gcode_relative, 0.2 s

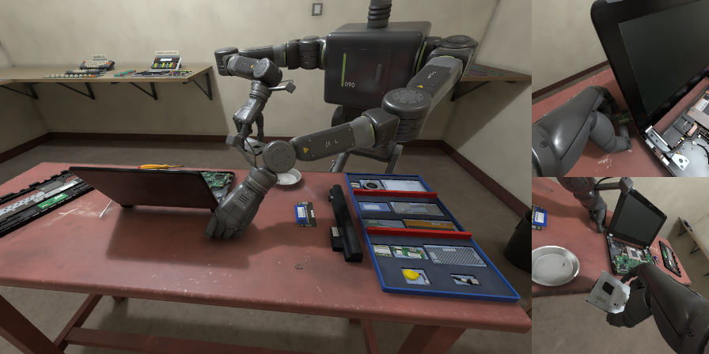R 447 -222 78, 2 0 -100, 100 -8 2, 45, tips 15 7 125, 14 88 125, 6 45 62, -10 43 56, -22 42 51. L 726 -105 -3, 9 -49 -86, -98 -19 0, 21, tips 17 -22 106, 17 -72 108, 6 -44 75, -10 -41 66, -22 -39 60. Base. Camera 987 236 399, -67 -50 -54, -59 81 -2

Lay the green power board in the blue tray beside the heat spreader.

T1 G91 G1 X0.0 Y0.0 Z0.0 A0.0 B0.0 C0.0 S29.6
T2 G91 G1 X-0.4 Y-0.1 Z0.1 A0.0 B0.0 C0.0 S21.4
T2 M100 (thumb) -0.5 -2.0 -0.3
T2 M100 (index) 0.5 2.9 -0.4
